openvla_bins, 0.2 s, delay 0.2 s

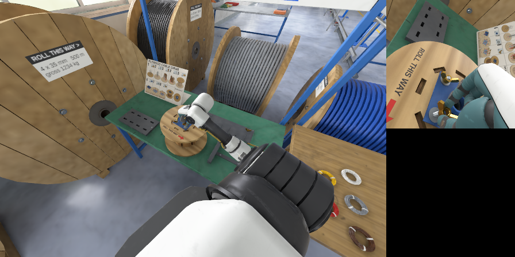R -43 -32 726, 1 60 80, -73 -54 42, 4, tips 16 33 124, 16 58 125, 7 45 63, -10 42 56, -22 41 51. Base. Head -41 51. Camera 1546, 0 -63 -78

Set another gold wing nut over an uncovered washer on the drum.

128 128 128 128 128 128 0 128 128 128 128 128 128 128 128 128 128 128 128 128 128 128 128 128 128 128 128
